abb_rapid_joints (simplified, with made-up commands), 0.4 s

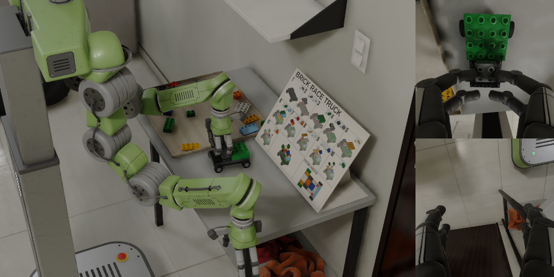R joints 55 -7 48 77 109 160 -28, 311 -529 101, 0 0 -100, 14 99 0, 126, tips 18 -74 147, 18 74 147, -18 74 147, -18 -74 147. L joints -29 7 35 67 125 141 -124, 484 -23 62, 0 1 -100, -15 -99 -1, 25, tips 18 22 131, 18 -20 131, -18 -14 129, -18 15 129. Torso joints 651. Base. Camera -258 -1593 1439, 32 73 -61, 91 -41 0
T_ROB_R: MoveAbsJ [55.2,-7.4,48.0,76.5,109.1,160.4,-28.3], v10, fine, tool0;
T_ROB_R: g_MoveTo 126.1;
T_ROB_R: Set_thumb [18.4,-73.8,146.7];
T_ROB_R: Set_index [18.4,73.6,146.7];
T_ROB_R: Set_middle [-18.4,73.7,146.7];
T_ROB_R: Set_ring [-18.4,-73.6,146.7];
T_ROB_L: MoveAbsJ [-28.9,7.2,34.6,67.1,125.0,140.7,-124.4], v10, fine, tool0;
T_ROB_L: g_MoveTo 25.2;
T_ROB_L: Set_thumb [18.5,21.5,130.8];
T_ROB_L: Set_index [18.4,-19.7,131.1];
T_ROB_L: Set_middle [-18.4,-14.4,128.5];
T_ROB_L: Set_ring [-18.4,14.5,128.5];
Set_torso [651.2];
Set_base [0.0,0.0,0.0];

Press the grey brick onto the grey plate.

T_ROB_L: MoveAbsJ [-28.9,7.6,33.9,67.1,125.7,139.7,-123.7], v10, fine, tool0;
T_ROB_L: g_MoveTo 10.4;
T_ROB_L: Set_thumb [18.5,18.1,129.1];
T_ROB_L: Set_index [18.4,-14.4,128.4];
T_ROB_L: Set_middle [-18.4,-14.2,128.4];
T_ROB_L: Set_ring [-18.4,14.3,128.4];
